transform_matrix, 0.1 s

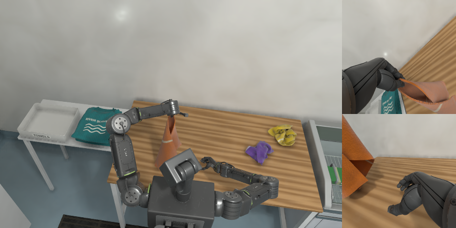R 527 -138 127, 2 71 -70, 100 -3 0, 49, tips 13 8 105, 18 70 105, 3 70 105, -11 70 102, -23 72 92. L 587 73 494, 8 10 -99, -100 -1 -8, 0, tips 11 -35 105, 19 -42 106, 4 -43 106, -11 -38 102, -24 -40 92. Base. Camera -517 -1 1651, 69 5 -72, 11 -99 3
right matrix: 0.016 1.000 0.020 0.527 0.704 -0.025 0.710 -0.138 0.710 0.002 -0.704 0.127; gripper: 0.049; thumb: 0.013 0.008 0.105; index: 0.018 0.070 0.105; middle: 0.003 0.070 0.105; ring: -0.011 0.070 0.102; little: -0.023 0.072 0.092
left matrix: 0.020 -0.997 0.081 0.587 -0.995 -0.012 0.104 0.073 -0.102 -0.082 -0.991 0.494; gripper: 0.000; thumb: 0.011 -0.035 0.105; index: 0.019 -0.042 0.106; middle: 0.004 -0.043 0.106; ring: -0.011 -0.038 0.102; little: -0.024 -0.040 0.092
base: 0.000 0.000 0.000

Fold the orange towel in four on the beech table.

right matrix: -0.023 0.999 -0.034 0.536 0.674 0.041 0.738 -0.123 0.739 -0.006 -0.674 0.129; gripper: 0.058; thumb: 0.013 0.003 0.105; index: 0.018 0.075 0.106; middle: 0.003 0.075 0.105; ring: -0.011 0.075 0.102; little: -0.022 0.075 0.092
left matrix: 0.020 -0.997 0.080 0.587 -0.995 -0.011 0.104 0.073 -0.102 -0.082 -0.991 0.494; thumb: 0.017 -0.067 0.085; index: 0.015 -0.022 0.096; middle: 0.004 -0.033 0.100; ring: -0.011 -0.039 0.102; little: -0.023 -0.041 0.092
